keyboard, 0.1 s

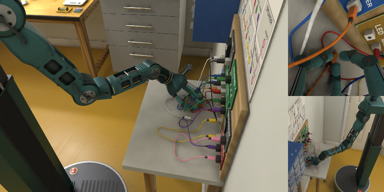R 174 726 699, 73 53 -44, -23 -42 -88, 16, tips 0 -15 152, 14 8 152, -15 9 152. Camera 746, -4 69 72, 100 6 0

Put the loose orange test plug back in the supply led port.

> f1 x8 thumb 0 1 0 index -2 -1 1
